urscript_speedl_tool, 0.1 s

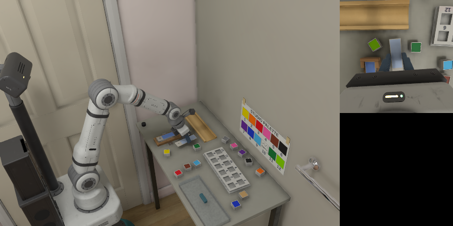R 3 1180 1253, 28 95 16, 49 0 -87, 32. Base. Camera 2022, -4 63 78, 100 7 0

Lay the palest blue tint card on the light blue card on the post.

speedl(in_tool([-0.014, -0.081, -0.100, -0.03, 0.01, 0.08]), a=5)
rq_move(183)
set_base([0.000, 0.000, 0.00])
